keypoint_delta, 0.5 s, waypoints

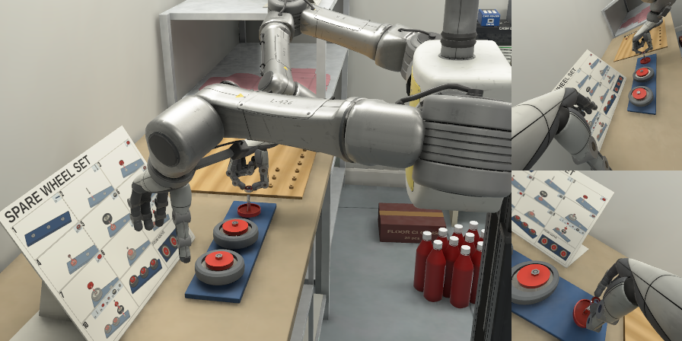R -39 624 1301, -7 99 -12, -98 -5 21, 6, tips 17 35 122, 19 65 124, 7 48 71, -11 45 64. L -149 477 831, 0 100 0, 55 0 -83, 104, tips 9 10 133, 25 -112 135, 6 -113 135, -11 -113 131. Base. Camera 708, -1 41 91, 100 4 0

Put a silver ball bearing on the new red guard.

R480504493533498515544504512t499504499i500497498m500499501r500499501 L500500500 B500500500
